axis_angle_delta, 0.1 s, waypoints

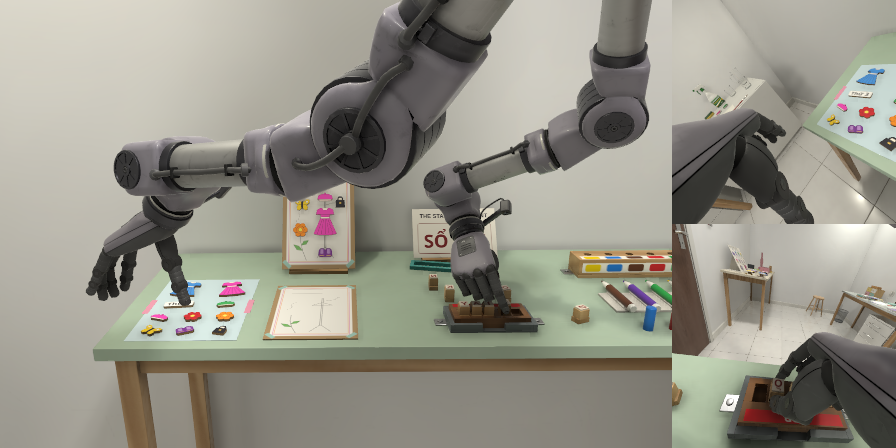R 157 -369 40, -43 4 -90, -6 100 7, 8, tips 16 30 124, 22 61 126, 5 45 65, -12 42 57, -28 40 52. L 623 -4 150, 0 0 -100, -100 0 0, 96, tips 15 12 123, 26 -105 124, 5 -106 125, -16 -106 122, -40 -102 103. Base. Camera 96 571 477, 36 -89 -30, -93 -37 -2

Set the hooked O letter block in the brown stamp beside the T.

right position: -0.2 -0.1 0.0; rotation: 0.78 0.42 -0.46 0.2; gripper: 0.0; thumb: 0.1 1.2 -0.3; index: -0.1 -1.4 -0.6; middle: 0.0 0.0 0.1; ring: 0.0 0.0 0.0; little: 0.0 0.0 0.1
left position: 0.0 0.0 0.1
base: 0.0 0.0 0.0
